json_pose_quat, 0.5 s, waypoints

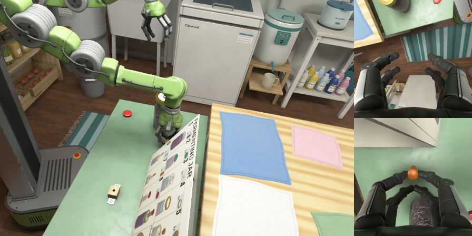R 607 -346 38, -3 -7 -100, -94 35 0, 17, tips 18 -16 146, 18 17 146, -18 7 146, -18 -4 146. L 617 9 329, 22 -12 -97, -76 60 -24, 60, tips 18 38 147, 18 -37 146, -18 -37 146, -18 37 146. Base. Camera 384 -1029 802, 25 70 -66, 96 -25 11
{"right": {"position": [0.607, -0.346, 0.038], "rotation": [0.031, 0.571, -0.820, 0.021], "gripper": 0.017, "thumb": [0.018, -0.016, 0.146], "index": [0.018, 0.017, 0.146], "middle": [-0.018, 0.007, 0.146], "ring": [-0.018, -0.004, 0.146]}, "left": {"position": [0.617, 0.009, 0.329], "rotation": [0.073, -0.435, 0.892, -0.101], "gripper": 0.060, "thumb": [0.018, 0.038, 0.147], "index": [0.018, -0.037, 0.146], "middle": [-0.018, -0.037, 0.146], "ring": [-0.018, 0.037, 0.146]}, "base": [0.000, 0.000, 0.000]}

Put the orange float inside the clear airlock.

{"right": {"position": [0.607, -0.345, 0.090], "rotation": [0.031, 0.581, -0.813, 0.021], "gripper": 0.002, "thumb": [0.018, -0.004, 0.141], "index": [0.018, -0.002, 0.138], "middle": [-0.018, -0.011, 0.136], "ring": [-0.018, 0.015, 0.136]}, "left": {"index": [0.018, -0.038, 0.146], "middle": [-0.018, -0.038, 0.146], "ring": [-0.018, 0.038, 0.146]}}
